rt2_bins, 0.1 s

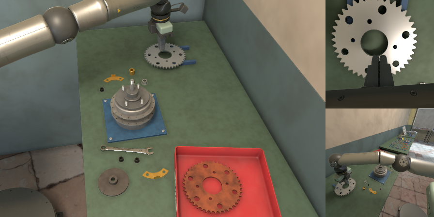R 732 297 73, 7 1 -100, 18 -98 0, 0. Camera 487 -669 777, 18 66 -73, 97 -22 4

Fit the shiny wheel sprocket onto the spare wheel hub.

0 126 125 128 128 130 98 179
